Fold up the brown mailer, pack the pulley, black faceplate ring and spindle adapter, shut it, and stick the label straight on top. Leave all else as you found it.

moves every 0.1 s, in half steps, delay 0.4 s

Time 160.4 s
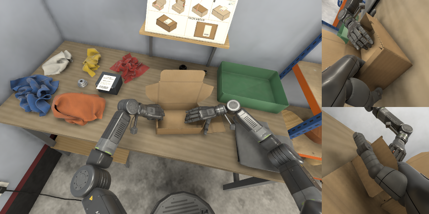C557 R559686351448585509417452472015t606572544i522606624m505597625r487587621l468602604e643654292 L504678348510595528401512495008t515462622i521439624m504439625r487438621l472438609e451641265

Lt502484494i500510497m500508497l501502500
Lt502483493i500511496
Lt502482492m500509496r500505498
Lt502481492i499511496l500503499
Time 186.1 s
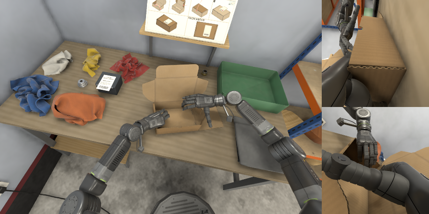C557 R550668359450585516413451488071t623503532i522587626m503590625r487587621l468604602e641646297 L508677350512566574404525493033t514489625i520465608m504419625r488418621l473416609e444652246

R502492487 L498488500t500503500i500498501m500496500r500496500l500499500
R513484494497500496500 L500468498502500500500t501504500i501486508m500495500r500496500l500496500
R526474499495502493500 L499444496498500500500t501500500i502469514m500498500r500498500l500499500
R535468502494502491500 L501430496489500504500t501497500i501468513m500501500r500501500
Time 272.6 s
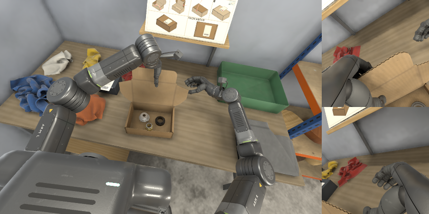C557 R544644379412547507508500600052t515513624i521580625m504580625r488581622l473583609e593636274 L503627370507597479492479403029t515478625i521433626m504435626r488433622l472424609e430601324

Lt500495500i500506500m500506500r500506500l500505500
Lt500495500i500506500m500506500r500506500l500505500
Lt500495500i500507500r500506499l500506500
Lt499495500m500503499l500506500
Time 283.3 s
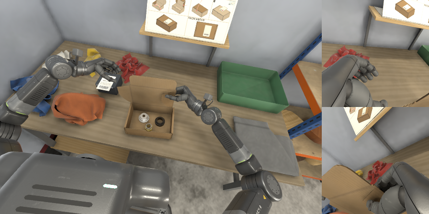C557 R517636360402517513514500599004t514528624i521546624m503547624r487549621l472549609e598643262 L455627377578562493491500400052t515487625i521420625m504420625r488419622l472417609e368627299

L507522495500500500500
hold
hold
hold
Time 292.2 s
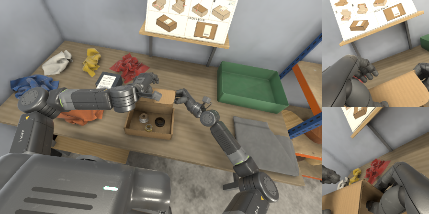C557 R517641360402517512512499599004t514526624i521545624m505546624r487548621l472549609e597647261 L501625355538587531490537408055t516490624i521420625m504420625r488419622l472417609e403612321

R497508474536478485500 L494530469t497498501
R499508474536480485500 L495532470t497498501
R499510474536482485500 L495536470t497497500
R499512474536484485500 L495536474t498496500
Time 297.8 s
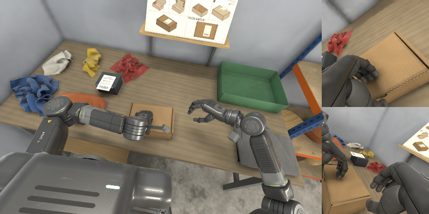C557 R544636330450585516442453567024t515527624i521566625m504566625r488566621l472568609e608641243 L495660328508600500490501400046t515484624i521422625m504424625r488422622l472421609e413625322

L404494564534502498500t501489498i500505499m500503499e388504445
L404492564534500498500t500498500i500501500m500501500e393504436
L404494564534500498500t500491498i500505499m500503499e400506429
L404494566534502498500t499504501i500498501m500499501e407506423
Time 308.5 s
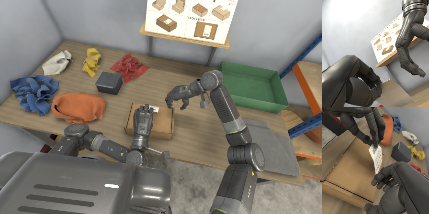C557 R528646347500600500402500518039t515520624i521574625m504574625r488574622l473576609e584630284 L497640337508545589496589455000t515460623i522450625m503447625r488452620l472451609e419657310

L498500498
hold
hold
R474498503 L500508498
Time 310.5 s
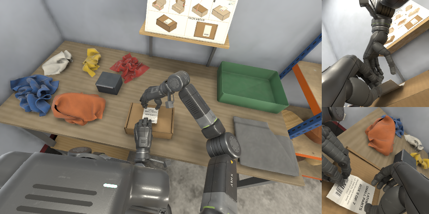C557 R498653351500600500402500517039t515520624i521574625m504574625r488574622l473576609e567633294 L496657331504545589506589455000t514460623i520450625m504448625r488452620l472451609e419677291

hold
Ri500501500m499500500
hold
hold
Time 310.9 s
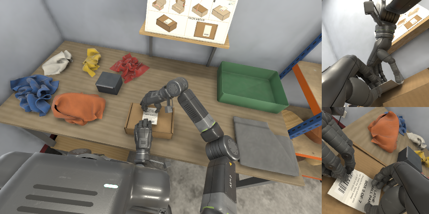C557 R498661350500600500402500518039t515520624i521574625m504574625r488574622l473576609e567637292 L496658331504545589505589455000t514460623i520450625m504448625r488451620l472451609e419678290

Rm500501500 Lt501494498i500506498m500502499
Lt499500500i500501500m500501500
Ri499501500 L500498498t500501500i500499500m500499500r500499500l500499500
Rm500501501 Lt500502500i500498500m500498500r500498500l500498500
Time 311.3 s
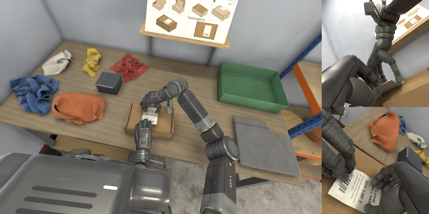C557 R497661350500600501402500518040t515519624i521574625m504574625r488574622l473576609e567637292 L496658331504545589505589455000t514460623i520450625m504448625r488451620l472451609e419678290

Lt500502500i500496500m500497500r500497500l500497500
Lt500503500m500496500r500496500l500496500
Lt501509500i500489500m500491500r500493500l500490500
Lt501511500r500492500l500487500
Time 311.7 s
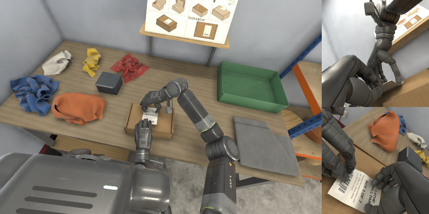C557 R497661350500600501402500517040t515519624i521574625m504574625r488574622l473576609e567637292 L496658331504545589505589455000t514461624i520449625m504447625r488451620l472451609e419678290

Rt500501500i501500500 Lt501511500i501492500r500491501l500490500
Rm500502501 Lt502508500r500492501l500493500
L501498492
L499498482t502504501e503512483
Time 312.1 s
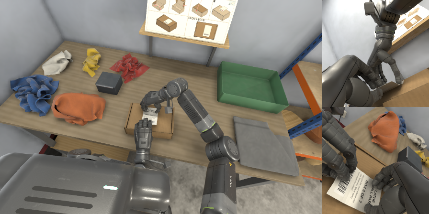C557 R497661350500600501402500517040t515519624i520574625m504574625r488574622l473576609e567637292 L496658330504545589505589455007t514465624i520444625m504443625r488447620l472446609e419678290

L497498470498500500500t501503501e503520473
L494496467e504522467
L486494468498494502500t499502501e503522463
Rt498500500 L471490475501486504500t499501501e502524457
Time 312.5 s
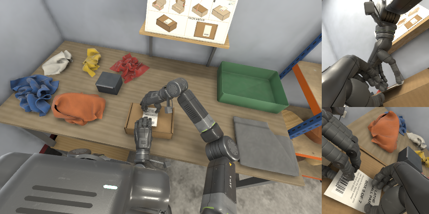C557 R497661350500600501402500517040t515519624i521574625m504573625r488574622l473576609e567637292 L496658331504545589506589455022t515474623i521437625m504437625r488437621l472435609e419678290

R502496500m500503501 L450486485499478506500t499499500e498524456
R502478500 L427482501499468508500t497496500e493524450
R498470486m500502501 L411478514499464508500t499495499e487522448
R494476456t500499500m500499500 L403478524501464506500e483524438
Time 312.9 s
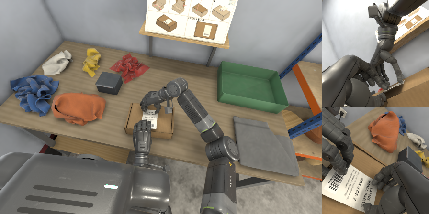C557 R497661350500600501402500517039t516520624i521574625m504574625r488574622l473576609e567637292 L494658326503546589506589454024t516475624i521436625m504437625r488436621l472434609e419682284

R495498448m500498499 L397478529501466504500e476518447
R498514466 L398480533500468502500t500499500e472506470
R498522490 L398480534500470500500e473502476
R498522500 L397482537500470500500e471500485
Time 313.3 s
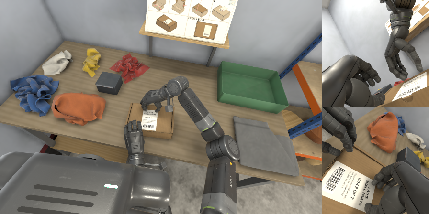C557 R498659351500600500402500518040t515520624i521574625m504576626r488574622l473576609e568636292 L483656325487546588509589455022t515474625i521436625m504437625r488436621l472434609e418686274

R500506500 L419486527500476500500
R500478498 L458490514
R499468486 L488496502
R495476462
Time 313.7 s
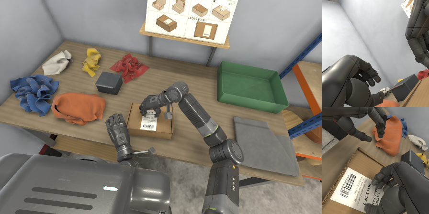C557 R497660343500600501402500518040t515520624i521574625m504574625r488574622l473576609e571638290 L460651332464546581518589458019t515471624i521436625m504437625r488436621l472434609e413688267

R496498456
R499514472
R500522490
R500524498
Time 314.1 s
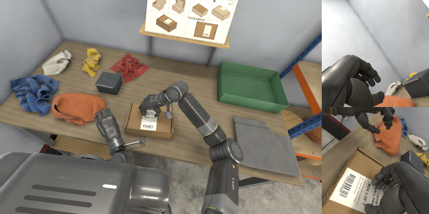C557 R497658343500600500402500518040t515519624i521574625m504574625r488574622l473576609e571638290 L449650335456546577523589460019t515470624i521436625m504437625r488436621l472434609e410688266

R498508498
R500478498
R498468486
R496476464
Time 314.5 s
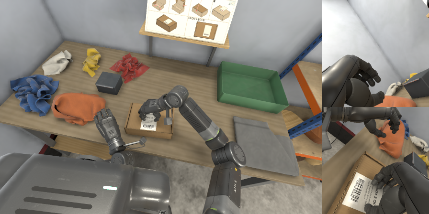C557 R496660337500600500402500518040t515519624i521574625m504574625r488574622l473576609e574640288 L449649335456546577523589460019t515470624i521436625m504437625r488436621l472434609e410688266

R497498458e520502488
R499514472
R500522490
R498524498
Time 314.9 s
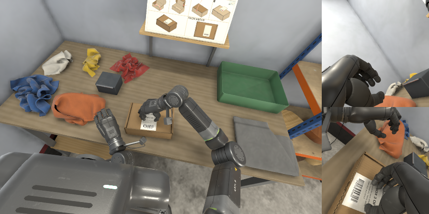C557 R496659337500600500402500518040t515519624i521574625m504574625r488574622l473576609e574639288 L449650335456546577523589460019t515470624i521436625m504437625r488436621l472434609e410688266

R498518500
hold
hold
Rt500501500
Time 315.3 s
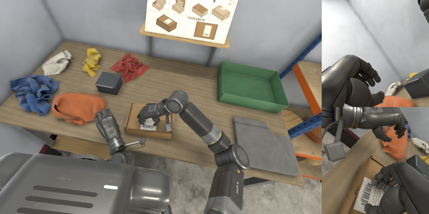C557 R496660331500600500402500518040t515519624i521574625m504574625r488574622l473576609e577641286 L449649335456546577523589460019t515470624i521436625m504437625r488436621l472434609e410688266

hold
Rm500501501
hold
hold
R500506502
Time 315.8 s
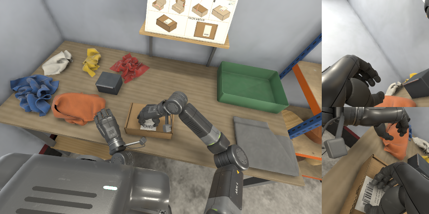C557 R496662331500600500402500518040t515519624i521574625m504574625r488574622l473576609e576642285 L449649335456546577523589460019t515470624i521436625m504437625r488436621l472434609e410688266

R501506506t500502500
R501506508
R501506508
R501506508
hold
Rt498502500
hold
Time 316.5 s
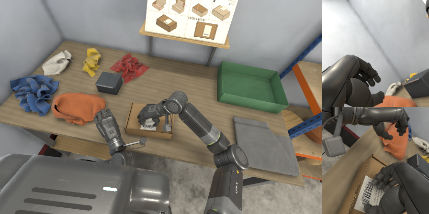C557 R496662332500600500402500517040t516519624i521574625m504573625r488574622l473576609e576642286 L449649335456546577523589460019t515470624i521436625m504437625r488436621l472434609e410688266

Rt497501500m499502501
R500496500m499503502
R502478500t497501500
R498470490
R495478470t501499500m500499499
R494498465
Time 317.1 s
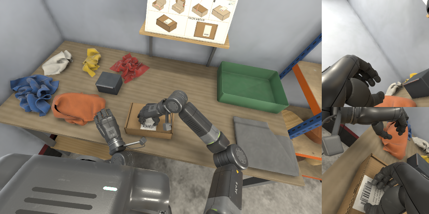C557 R496662333500600500402500517039t516520624i521574625m504573625r488574622l473576609e576641286 L449649335456546577523589460019t515470624i521436625m504437625r488436621l472434609e410688266

R496512476
R499520492
R500522498
R500516500
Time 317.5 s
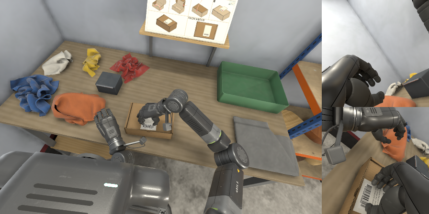C557 R495658330500600500402500518040t514520624i521574625m503575626r488574622l473576609e576640286 L449650335456546577523589460019t515470624i521436625m504437625r488436621l472434609e410688266

hold
R500494498
R500478498m501500500
R514470499
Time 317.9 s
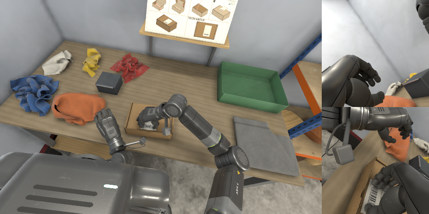C557 R495662328500600500402500518040t515520624i521574625m504574625r488574622l473576609e577642285 L449650335456546577523589460019t515470624i521436625m504437625r488436621l472434609e410688266

R537478503
R545496504
R529512501 L502498498
R508520499m499500500
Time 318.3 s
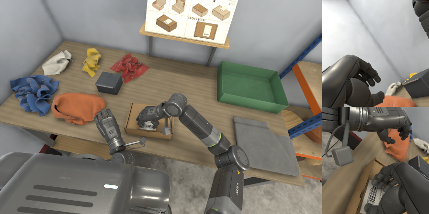C557 R495660328500600500402500518040t515520624i521574625m504574625r488574622l473576609e577642285 L449650335456546577523589460019t515470624i521436625m504437625r488436621l472434609e410688266

R498522498
R498516498
hold
R502494498
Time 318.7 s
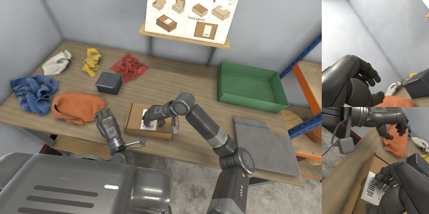C557 R502660329500600500402500518040t515520624i521574625m505574625r488574622l473576609e581641283 L449650335456546577523589460019t515470624i521436625m504437625r488436621l472434609e410688266

R502476500
R501468516
R502476544
R503498550
